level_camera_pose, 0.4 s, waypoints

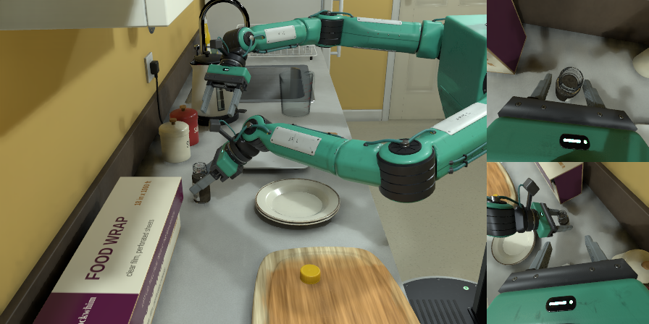R -82 449 1239, -29 70 -65, -92 -1 40, 68. L -132 590 1105, -76 64 8, 11 0 99, 64. Camera 642, -1 44 90, 100 3 0
R479612560471570435408499540068 L467647526424564508511500599064

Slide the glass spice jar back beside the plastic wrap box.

L467647526424564508511500599024
